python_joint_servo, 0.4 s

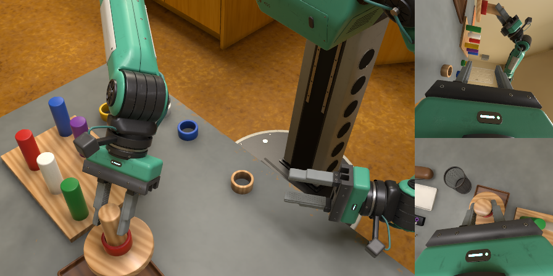R joints 97 -10 -105 56 -101 54 -133, 748 214 180, 51 26 -82, 46 -89 1, 34. L joints -22 28 27 123 113 -58 23, 446 330 145, 64 -77 0, 0 0 100, 55. Torso joints 632. Camera 870 614 791, -43 -54 -73, -78 62 0
right.servo_j([1.685, -0.175, -1.837, 0.976, -1.760, 0.940, -2.329])
right.gripper.move(0.034)
left.servo_j([-0.376, 0.480, 0.470, 2.142, 1.967, -1.007, 0.402])
left.gripper.move(0.055)
torso.move(0.632)

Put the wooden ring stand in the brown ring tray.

right.servo_j([1.571, -0.218, -1.847, 0.813, -1.752, 0.844, -2.489])
right.gripper.move(0.024)
left.servo_j([-0.377, 0.480, 0.471, 2.143, 1.968, -1.008, 0.402])
